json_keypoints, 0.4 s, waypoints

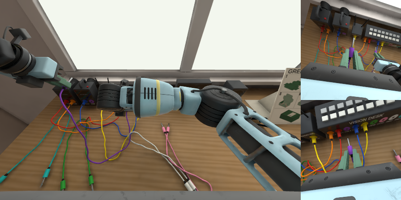R 511 120 111, 51 0 -86, 0 -100 0, 13. L 484 312 282, 49 0 -87, 0 -100 0, 13. Base. Head 0 46. Camera 190 1 504, 70 0 -72, 0 -100 0
{"right": {"points": [450.0, 120.3, 214.9, 510.8, 136.7, 111.4, 510.8, 103.7, 111.5]}, "left": {"points": [425.3, 312.3, 386.3, 483.9, 295.3, 281.6, 483.9, 328.5, 281.5]}, "base": [0.0, 0.0, 0.000], "head": [0.001, 0.798]}

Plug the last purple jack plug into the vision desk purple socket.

{"right": {"points": [450.0, 119.3, 215.1, 510.8, 129.6, 111.7, 510.8, 109.1, 111.7]}, "left": {"points": [425.2, 311.3, 386.3, 483.7, 301.0, 281.6, 483.7, 321.2, 281.5]}, "base": [0.0, 7.1, 0.000]}
